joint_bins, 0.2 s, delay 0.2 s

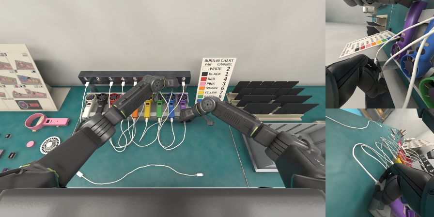R joints 37 38 -61 85 83 -54 -72, 470 -121 47, 15 1 -99, -10 99 0, 3, tips 16 28 91, 15 48 91, 6 38 53, -9 36 47, -18 35 43. L joints 46 6 -51 60 51 -33 -72, 659 -55 144, 70 -4 -72, -2 100 -7, 6, tips 15 -25 91, 15 -49 91, 6 -37 53, -8 -36 47, -19 -35 43. Torso joints 817. Base. Head 0 56. Camera 124 -1 695, 56 0 -83, 0 -100 0

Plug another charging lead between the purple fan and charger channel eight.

128 128 128 128 128 128 128 0 128 128 128 128 128 128 128 128 128 128 128 128 128 128 128 128 128 128 128 128 128 128 0 128 128 128 128 128 128 128 128 128 128 128 128 128 128 128 128 128 128 128 128 128
